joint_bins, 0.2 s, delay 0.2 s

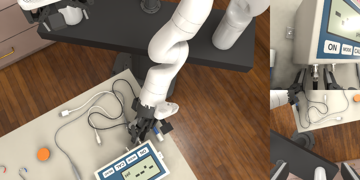R joints 35 1 7 79 -3 97 0, 344 -155 365, 2 8 -100, 48 -88 -6, 85. L joints 43 31 4 121 119 20 -23, 539 56 48, 66 -12 -74, 53 -62 58, 30. Camera 645 69 880, -29 -6 -95, -18 98 -1

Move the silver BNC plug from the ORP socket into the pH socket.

128 128 128 128 128 128 128 255 128 128 128 128 128 128 128 1
